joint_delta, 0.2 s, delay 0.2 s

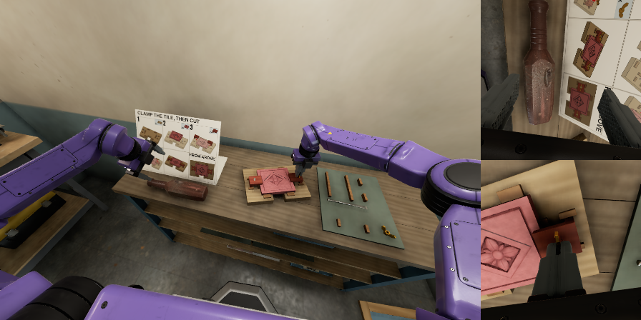R joints 106 27 57 73 89 83 6, 602 -182 95, 0 0 -100, 13 -99 0, 3. L joints 143 91 45 124 53 95 83, 470 382 205, 39 1 -92, 90 -21 38, 94. Torso joints 794. Base. Camera 129 11 649, 67 10 -73, 14 -99 0

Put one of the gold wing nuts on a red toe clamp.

R493500503498495495837497 L500499500499501499501500 B500500500
